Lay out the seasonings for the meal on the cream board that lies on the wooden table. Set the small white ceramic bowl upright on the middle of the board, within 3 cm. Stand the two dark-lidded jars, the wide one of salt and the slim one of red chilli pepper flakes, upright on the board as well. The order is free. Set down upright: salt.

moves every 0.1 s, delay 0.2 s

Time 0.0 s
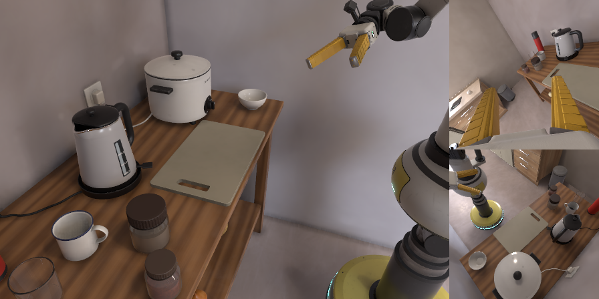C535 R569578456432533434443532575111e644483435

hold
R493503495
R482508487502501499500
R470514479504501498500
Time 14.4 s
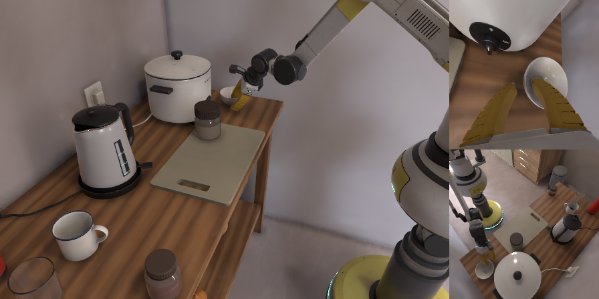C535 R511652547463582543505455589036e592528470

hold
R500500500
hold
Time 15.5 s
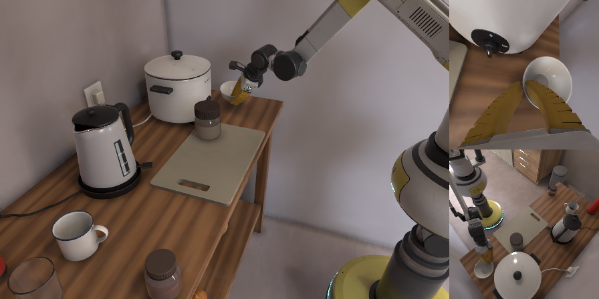C535 R511648547463582543505456590007e593525469

R500493500
hold
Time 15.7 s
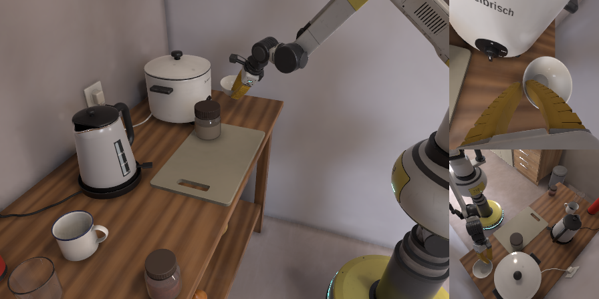C535 R511642547463582543505456590007e595521467

hold
R505495486500499500500
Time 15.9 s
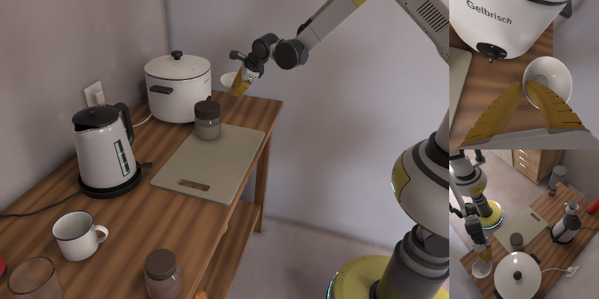C535 R511640547463582543505456589007e596520466

R510491472500498500500
R514490458500496500500
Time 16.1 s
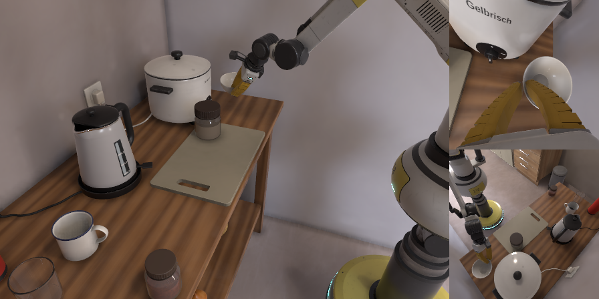C535 R511640547463582543505456589007e596520466

R513492450500495499500
R512495445499494499500
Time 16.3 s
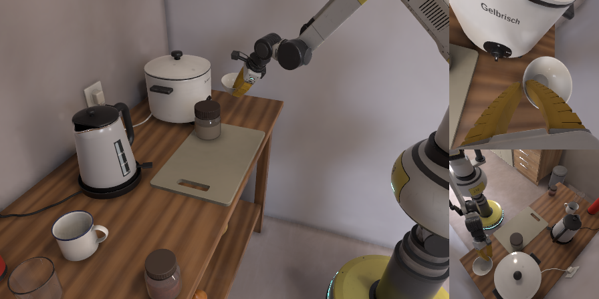C535 R513638542462582543504456590007e597516464

R511497443499493499500
R511498443499492499500
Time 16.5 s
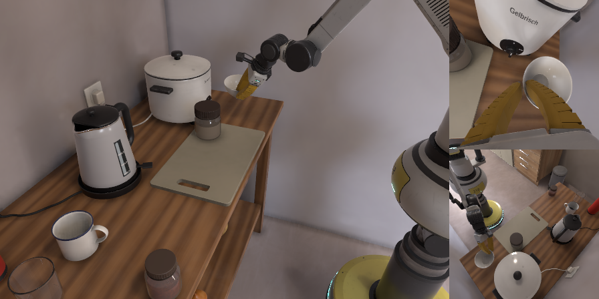C535 R516637531461582541501455590007e599511459

R510499444498491499500
R509500443498491500500
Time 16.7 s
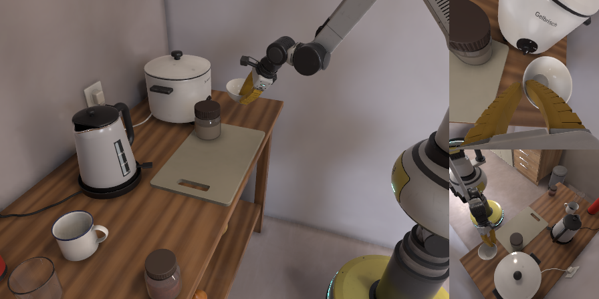C535 R519636519459582539496456590007e600507454

R509500443498491500500
R508500443498491499500
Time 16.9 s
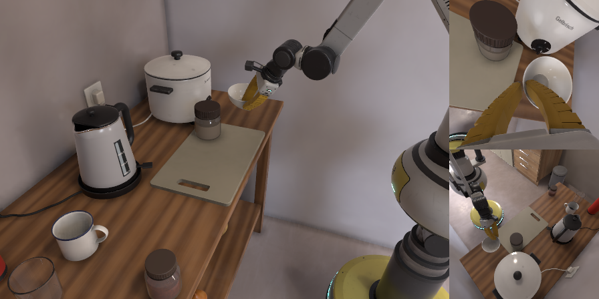C535 R521636507457583536491457590007e602504450

R506500442498491499500
R501500442498491499500
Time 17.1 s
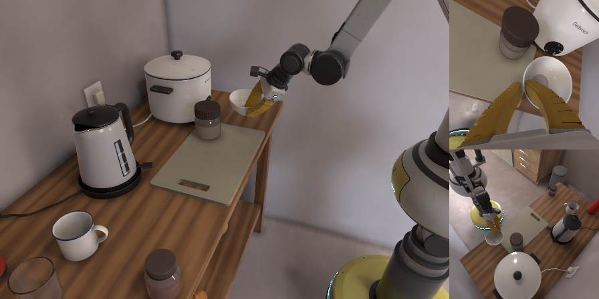C535 R523636495455583532485457589007e602502446

R496500443498491499500
R486500445499491500500
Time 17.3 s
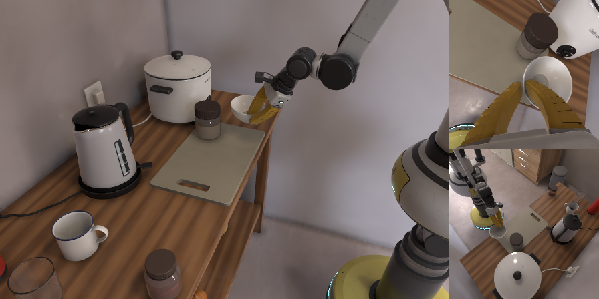C535 R524636483453584528479458589007e603500441

R475500450499492500500
R462501467498492500500
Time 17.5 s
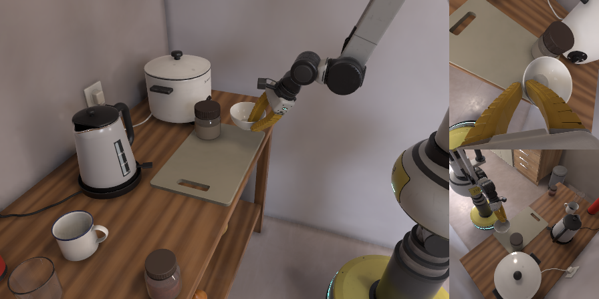C535 R524636471452584525474459588007e602498436

R452503480498493500500
R455510491499495500500
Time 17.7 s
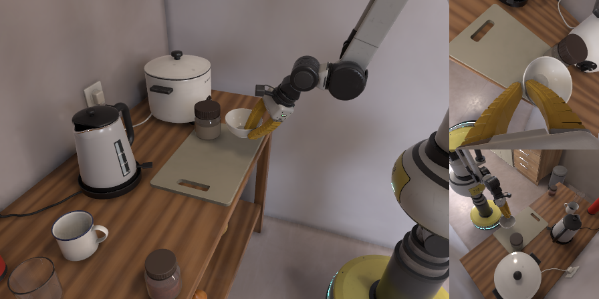C535 R519636460451584522469460586007e600499432

R463517494500496501500
R476522497
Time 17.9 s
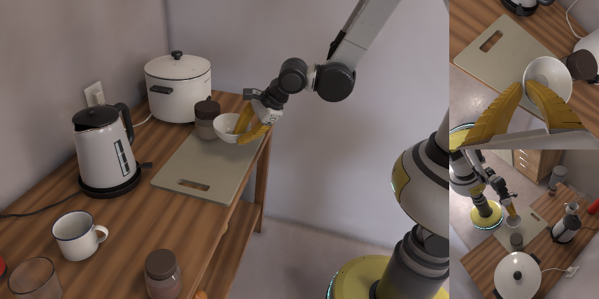C535 R509636456451585518464461585007e597501430

R487524499
R496521500
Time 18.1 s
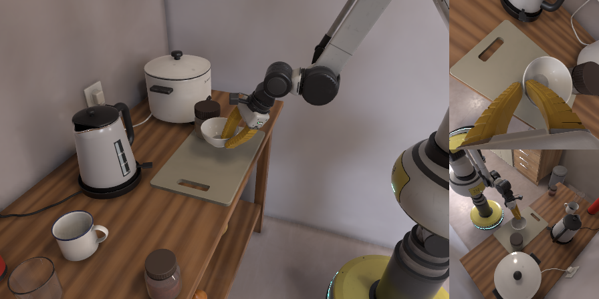C535 R501640454450585516462462584007e592505430

R499515500
R500508500
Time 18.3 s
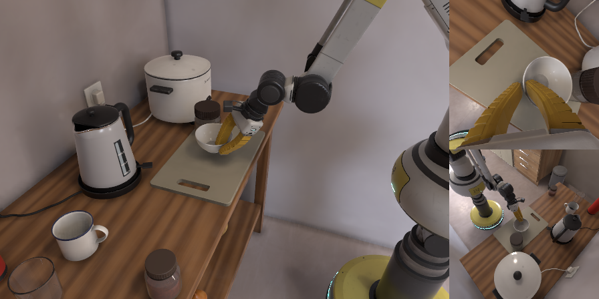C535 R498645454450585516461461584007e587510431

hold
hold
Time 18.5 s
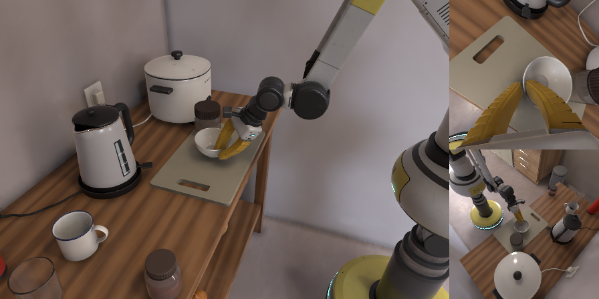C535 R498649454449585516461461584007e584513432

R500500500500500500530
hold
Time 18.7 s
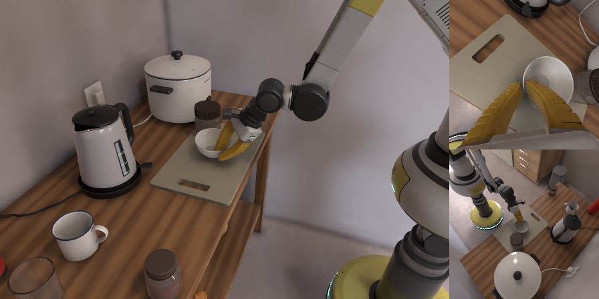C535 R498650454450585516461461584007e584513432

hold
hold
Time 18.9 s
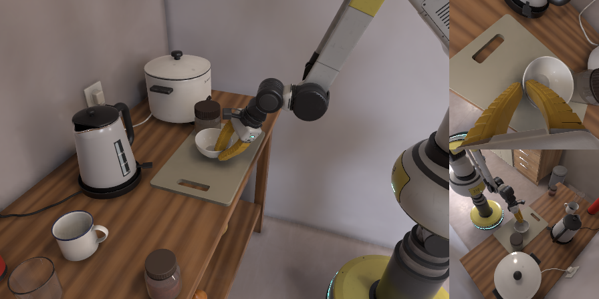C535 R498650454450585516461461584007e584513432

hold
hold
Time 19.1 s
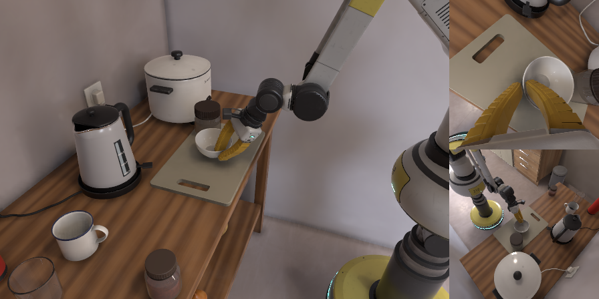C535 R498650454450585516461461584007e584513432

hold
hold
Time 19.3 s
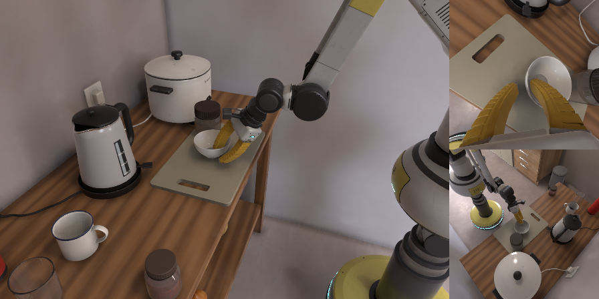C535 R498649454450585516461461584036e584513432

R501498500
R507489498
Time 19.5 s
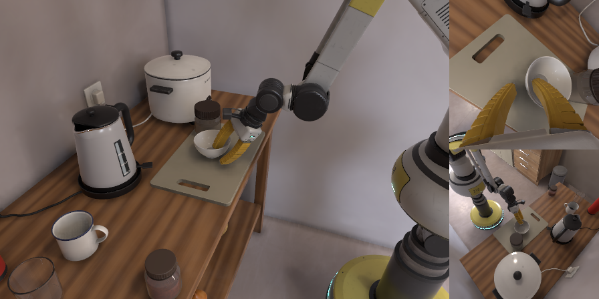C535 R498650454450585516461461584036e584513432

R513478494
R515470484499499500500
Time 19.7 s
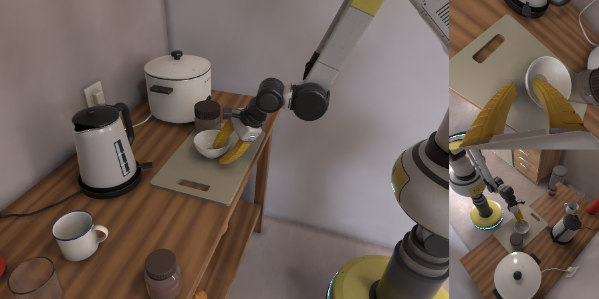C535 R498649454450585516461461584036e584513432

R512469473498499500508
R504475460496499500500
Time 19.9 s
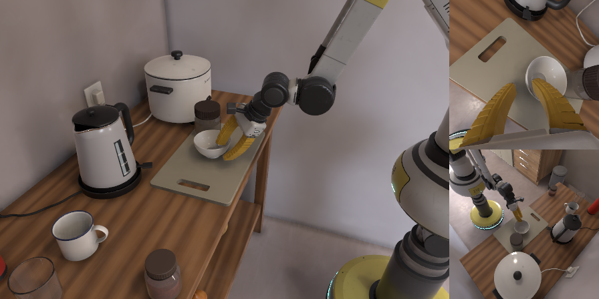C535 R502643452450585516461461584036e588509431

R497483451495499500515
R490491448494498500500
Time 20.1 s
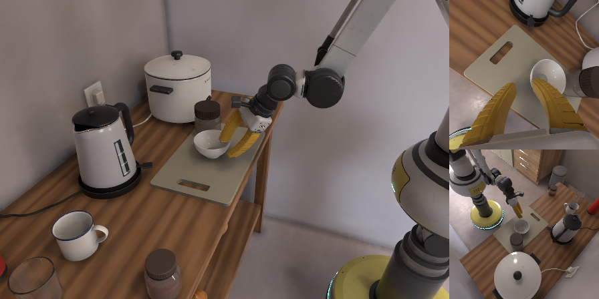C535 R504637446450585514460463584036e594503428

R488495447493498500524
R487496447492497500500
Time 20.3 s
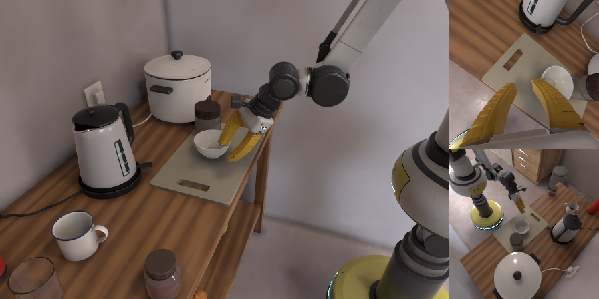C535 R502634435450586510460466585040e597500423

R487497447491497500509
R487497447490497500500
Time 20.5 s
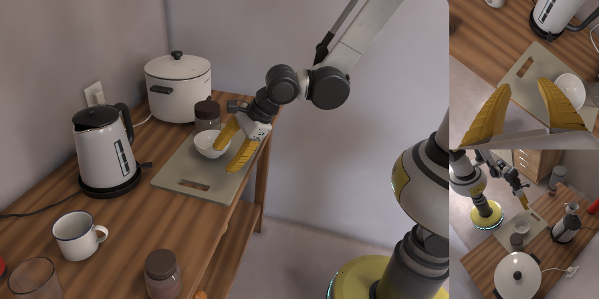C535 R500633426450586507459469586061e597500419

R487497448491497500509
R486496446490497501500
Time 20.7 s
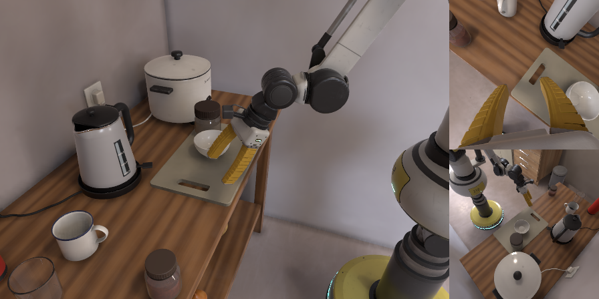C535 R497632412450587499457476587070e596500415

R486496447490497501508
R487497448491497500500
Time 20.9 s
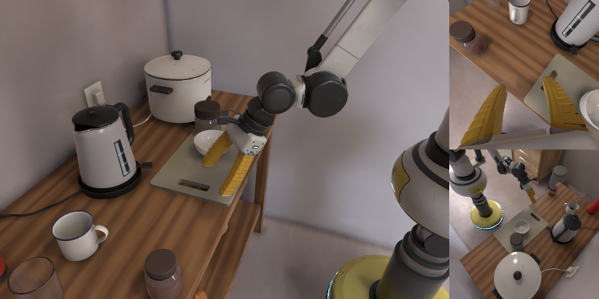C535 R494631401450586493455481587080e596501412

R487497447491498500507
R486498447492498500500
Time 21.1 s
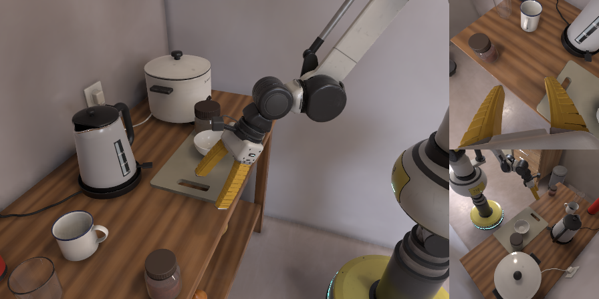C535 R492630390450586486454487588088e595501409

R485500449493498500503
R485502454494498501500
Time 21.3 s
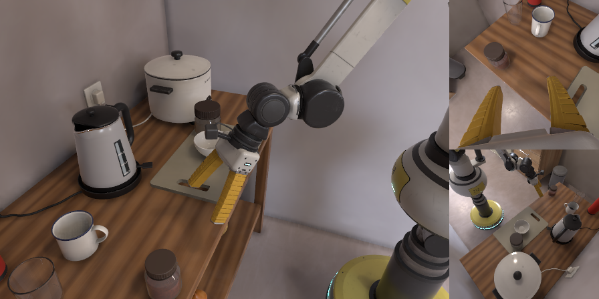C535 R489630378451585481453492588095e594503406

R486504459494498501500
R488507469
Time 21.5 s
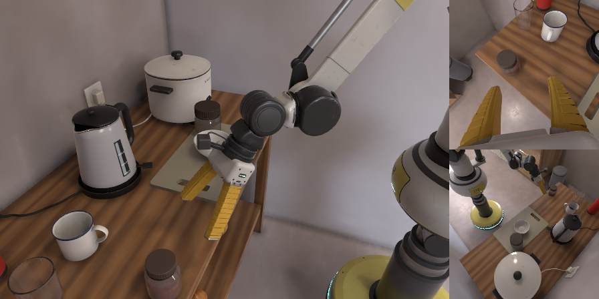C535 R486630368451584477452496587098e592505402

R489510478498499500500
R493508488
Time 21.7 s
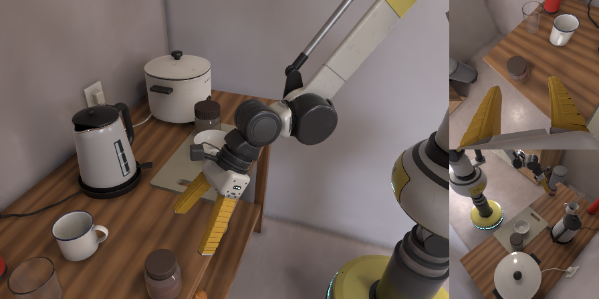C535 R483630361451583474451498587098e590508399

hold
hold
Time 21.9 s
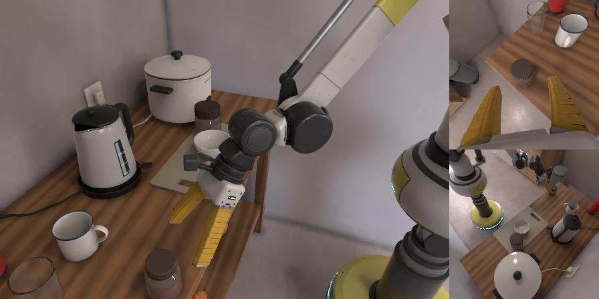C535 R481633356451583472450500587098e588511397

hold
R494509497
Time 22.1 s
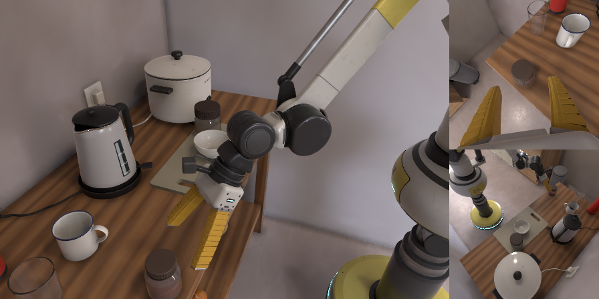C535 R481633355451583472450500587098e587511396

R488519494
R483527490
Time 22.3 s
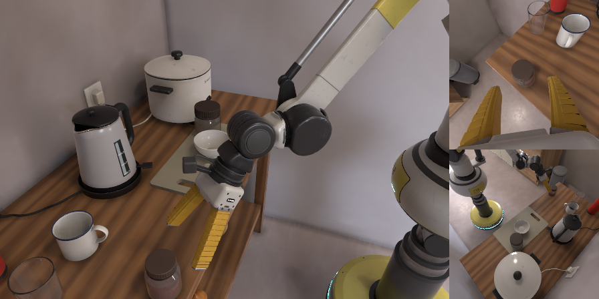C535 R480634355451583472450500587098e587511396

R483529489
R484528490
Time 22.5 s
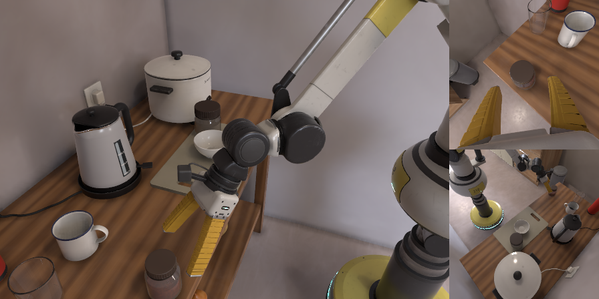C535 R477639354451583472450500587098e584515395

R486524492
R489518494
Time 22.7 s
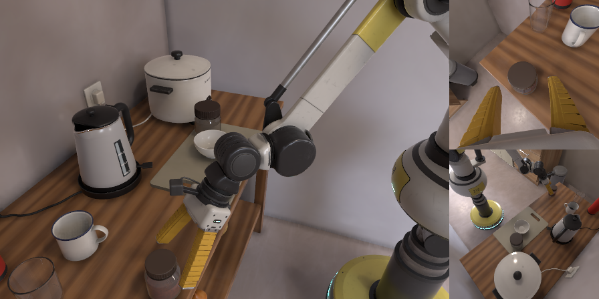C535 R474645351451583472450500587098e580521393

R492514496
R495508498
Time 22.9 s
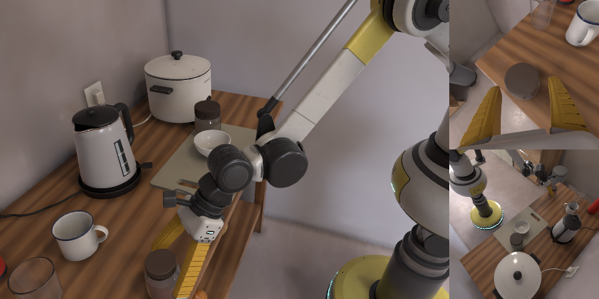C535 R471650350451583472450500587098e577526392

hold
hold
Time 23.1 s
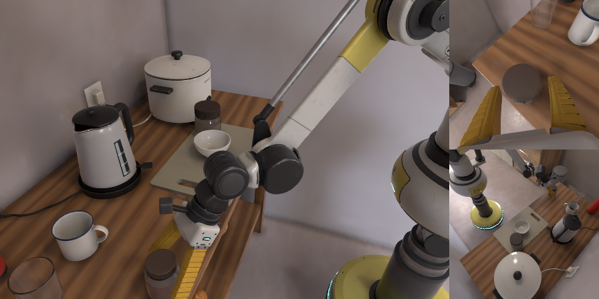C535 R469652349451583472450500587098e575530391

R500500500500500500460
R500500500500500500460
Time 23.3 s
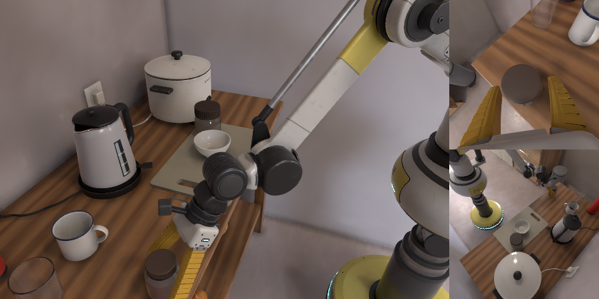C535 R469652349451583472450500587098e575530391

R500500500500500500460
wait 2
R500500500500500500460
